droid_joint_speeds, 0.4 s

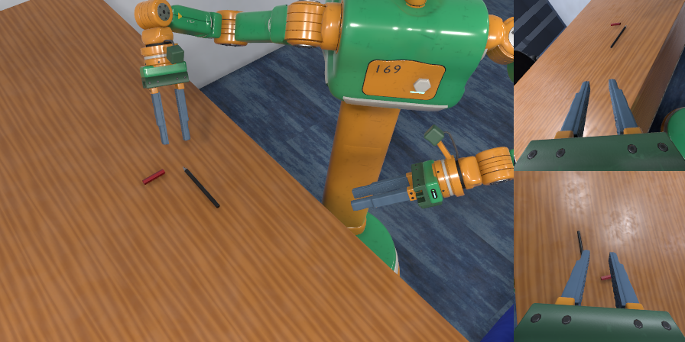R joints -47 39 89 109 -82 101 -58, 209 -413 133, 59 22 -78, 48 -87 12, 30. L joints 49 44 -64 121 -91 41 -52, 313 -61 129, 6 -89 -45, -93 12 -35, 30. Torso joints 704. Camera 887 -200 894, -63 -5 -78, -10 99 2

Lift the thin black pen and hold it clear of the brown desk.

[-0.11, 0.19, -0.49, -0.25, -0.29, 0.00, -0.47, 0.62, 0.26, -0.71, -0.29, 0.24, -1.43, 0.62, 1.03, 0.62, 0.000]
